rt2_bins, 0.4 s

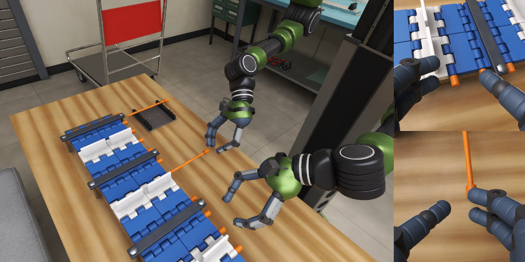R 458 -2 71, 59 17 -79, 27 -96 -1, 17, tips 0 -18 145, 12 17 147, -12 17 147. L 534 220 126, 77 -3 -64, -4 -100 0, 40, tips 0 29 146, 12 -28 146, -12 -28 147. Base. Camera 742 414 581, -34 -65 -68, -91 40 7

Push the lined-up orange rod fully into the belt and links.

0 130 129 112 134 100 126 220 128 128 128 128 128 128 128 128 128 128 128 128 128 128 128 174 128 128 128 128 128 128 128 128 128 128 128 128
